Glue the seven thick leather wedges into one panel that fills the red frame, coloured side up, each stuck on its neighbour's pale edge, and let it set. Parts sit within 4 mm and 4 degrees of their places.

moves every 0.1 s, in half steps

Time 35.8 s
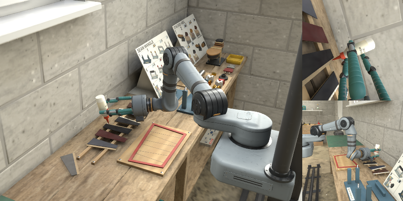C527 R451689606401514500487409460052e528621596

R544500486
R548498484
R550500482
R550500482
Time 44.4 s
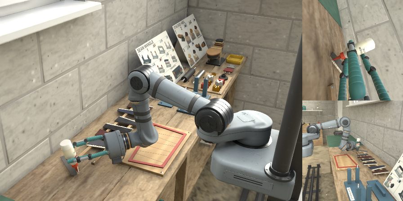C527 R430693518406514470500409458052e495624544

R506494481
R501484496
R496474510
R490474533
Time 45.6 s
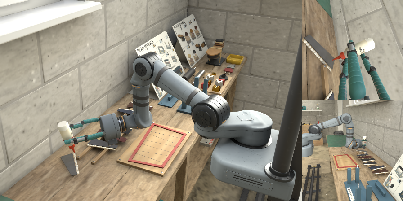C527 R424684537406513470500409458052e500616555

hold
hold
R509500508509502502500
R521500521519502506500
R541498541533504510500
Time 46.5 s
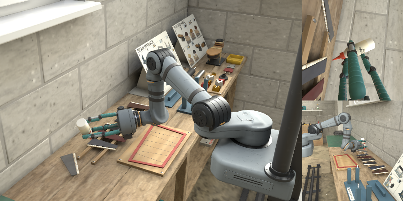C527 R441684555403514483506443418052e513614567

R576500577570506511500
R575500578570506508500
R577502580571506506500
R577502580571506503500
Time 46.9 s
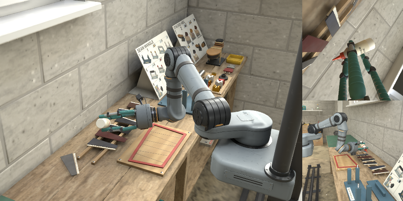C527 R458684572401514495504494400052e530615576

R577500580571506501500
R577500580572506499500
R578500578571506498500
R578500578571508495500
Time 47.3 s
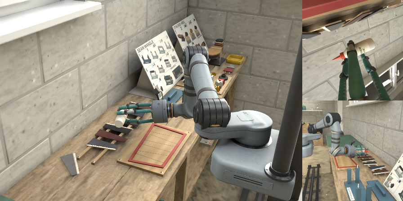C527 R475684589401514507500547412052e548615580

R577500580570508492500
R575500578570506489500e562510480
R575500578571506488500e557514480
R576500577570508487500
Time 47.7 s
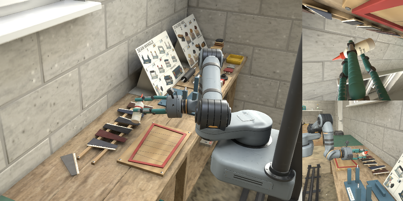C527 R492684606403513519502586449052e562617578

R577500580567510484500
R577500580570508481500
R576500577568508480500
R572500573562508480500
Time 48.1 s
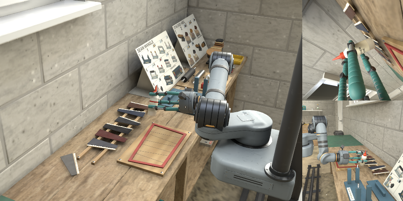C527 R509684624406513532513599499052e572620579

R564502566555508479500
R549516548540508484500e525520514
R530528529525506490500
R511538515512502495500
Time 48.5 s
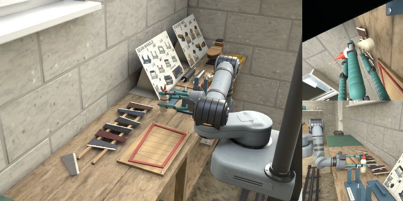C527 R520688635409512540526592529052e578625581

R502538504
R500528500
R500516500
hold
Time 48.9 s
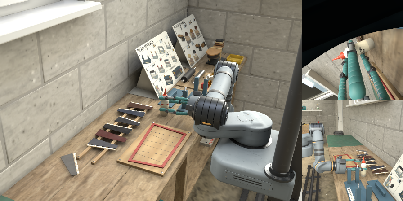C527 R520694635409512541526591531052e579631583

hold
hold
R500504497500500500530
hold
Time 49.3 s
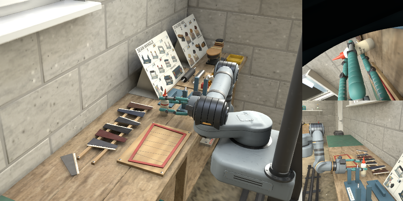C527 R520694635409512541526591531052e579631583

hold
hold
hold
hold
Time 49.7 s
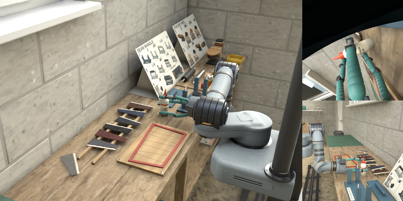C527 R520694635409512541526591531081e579631583

hold
hold
R503494500
R507486498
R517470493
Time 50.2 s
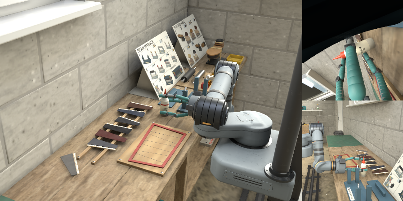C527 R521693635409512541526591531082e579630582

R527452487e519454490
R538436483e526436488
R545426481e530428487
R544424480e529428488
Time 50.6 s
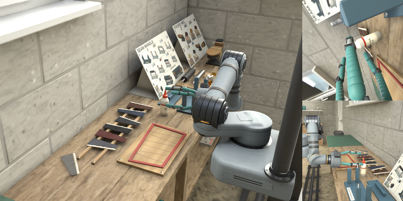C527 R529680631410513541527591531082e584617579

R540430482e525440487
R530446487e516458485
R519464490
R510480495
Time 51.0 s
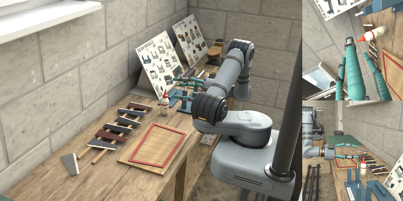C527 R536668628410513541527591531082e588606575

hold
hold
R500500500
hold
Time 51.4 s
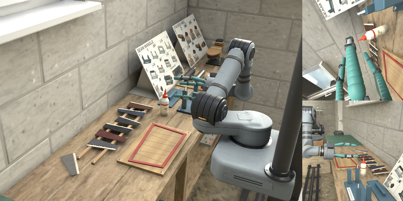C527 R536667628409512541526591531082e588605575

R497500500503500497500
R491500498506498490500
R480502493513496479500
R467504490522492466500
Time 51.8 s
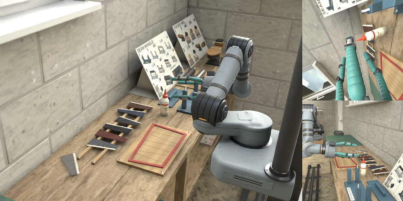C527 R533667627410520540536585538082e585602573

R458504487528488455500
R452504485532484451500
R451506484532480448493
R449508482530476447500
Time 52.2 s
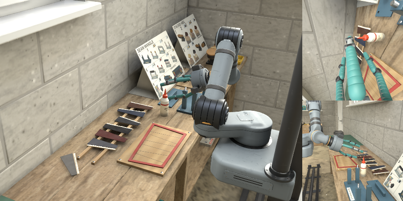C527 R523668624417544535556555562079e573591565

R449514485530472447500
R451522486529468448500
R452530485526466451500
R452534482525464453500
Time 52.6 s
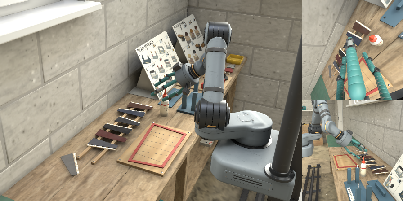C527 R512674620431566528551518584075e560585557

R452536482522460453500
R453538483519456453500
R454538486518454455500
R452536485515454458500
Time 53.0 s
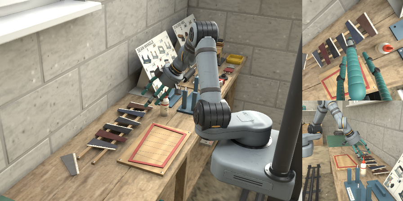C527 R501682617449584518520491598075e548584556

R453534483513452458500
R453534483508450460500
R452536485506448463500
R455538485503446463500
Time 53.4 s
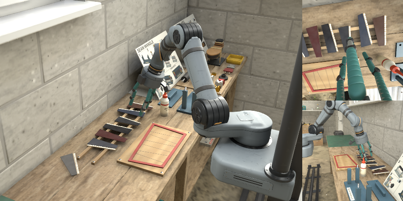C527 R490690613472596508477486596075e534588561

R455534485499446465500
R455532485496446468500
R462530486495452475500
R471524488496462480500
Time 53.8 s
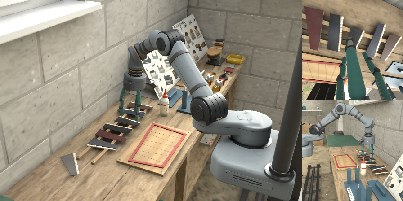C527 R481697610494600498441498581075e520596568

R482520493496476489500
R490522496498490496500
R497518500
R498510499500500500500
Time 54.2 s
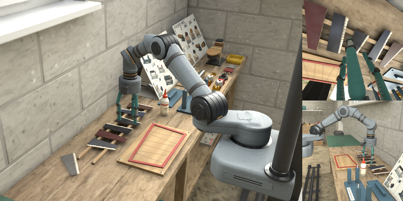C527 R479701609498600496435501576075e515601571

hold
hold
hold
hold
R496508502
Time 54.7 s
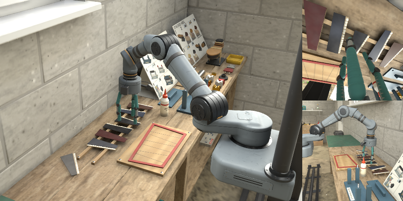C527 R479701609498600496435501576075e515602571

R493516502500498500500
R493518502
R493514502
R496508502500500500500
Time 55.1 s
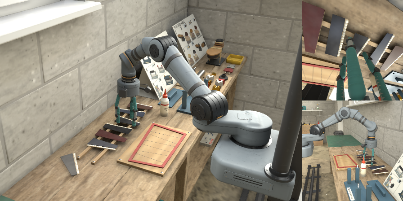C527 R477704610498600496434502575075e513604572

R497504500
hold
hold
R500500500500500500485
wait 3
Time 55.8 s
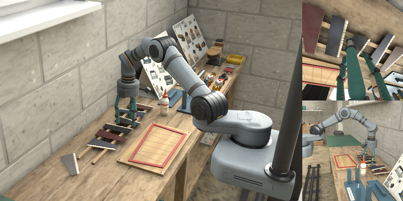C527 R477705610498600496434502575075e513605572

hold
hold
hold
hold
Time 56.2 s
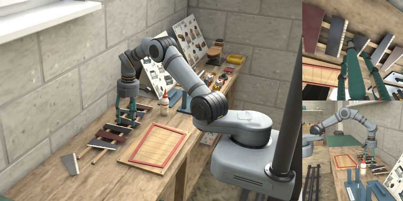C527 R477705610498600496434502575066e513605572

hold
hold
R500500500500500500493
R500500500500500500504
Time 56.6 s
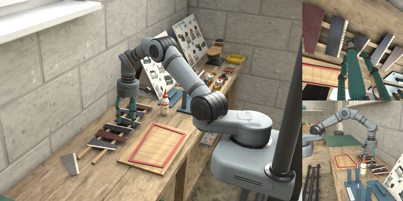C527 R477705610498600496434502575065e513605572

hold
hold
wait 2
R500488500
R501474498
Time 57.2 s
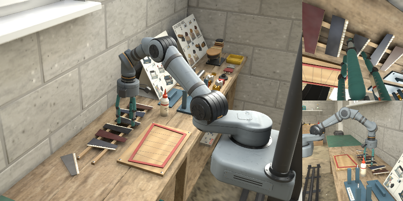C527 R477704610498600496434502575065e513604572

R504466490
R506466478
R514478456498498499500
R521492433
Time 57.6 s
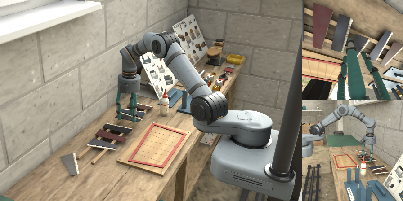C527 R479697605498600496434502575065e515598567

R528500416
R532500406497498497500e516470429
R531500403
R530500401
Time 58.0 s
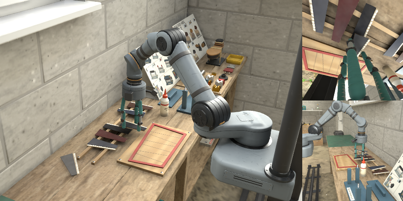C527 R485697585498600495433502574065e519590552

R530500404497498497500
R531500403
R531500403497498497500
R531500403
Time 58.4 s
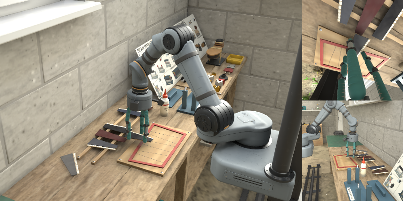C527 R492697563499600494432503574065e524584537

R531500403497498497500
R530500407
R528502416
R522502429498498499500
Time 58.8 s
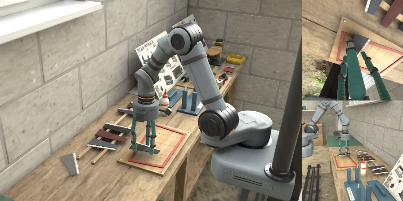C527 R499698543499600493432504573065e529579524

R517508453
R508514475
R504514490
R500510497
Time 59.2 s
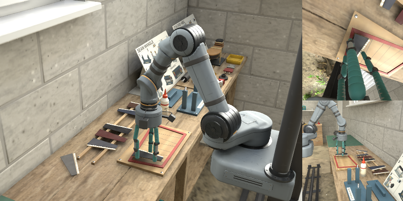C527 R501700536500600493431505572065e530579520

R500506500
R500502500
hold
hold
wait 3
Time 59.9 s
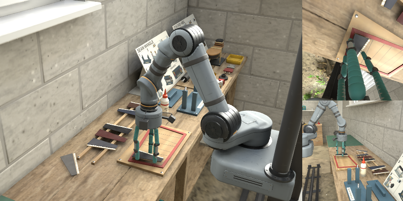C527 R501701536500600493431505572065e529579521

R502506501498500499500
R504512501
R504512501
R503510500
